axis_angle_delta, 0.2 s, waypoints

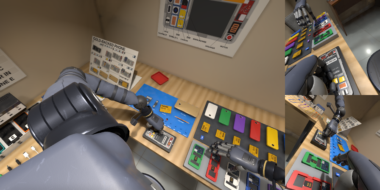R 460 -65 89, -4 26 -97, -13 96 26, 96, tips 15 -12 123, 21 106 124, 4 106 125, -13 107 122, -28 104 102. L 327 237 20, -10 -7 -99, -43 90 -2, 1, tips 17 -34 106, 18 -56 108, 7 -43 71, -10 -41 63, -22 -40 56. Base. Head 51 51. Camera 98 60 716, 39 49 -78, 78 -62 0

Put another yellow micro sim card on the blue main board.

right position: 0.0 0.0 0.0; thumb: 0.0 0.0 0.0
left position: 0.0 0.0 0.0; gripper: 0.0; thumb: 0.0 0.1 0.0; index: 0.0 0.0 0.0; middle: 0.0 0.0 0.0; little: 0.0 0.0 0.0
base: 0.0 0.0 0.0
head: -0.1 0.0
